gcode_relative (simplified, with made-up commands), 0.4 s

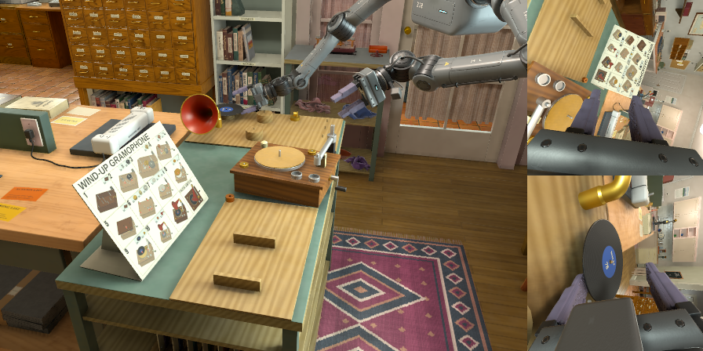R 627 -559 81, 90 -26 -36, 34 -10 93, 87. L 506 256 344, 88 2 -47, 47 -7 88, 43. Base. Camera 1021 1378 798, -22 -85 -49, -97 26 -1

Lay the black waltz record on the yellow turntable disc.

T1 G91 G1 X0.4 Y0.1 Z0.1 A-0.5 B0.1 C0.0 S47.4
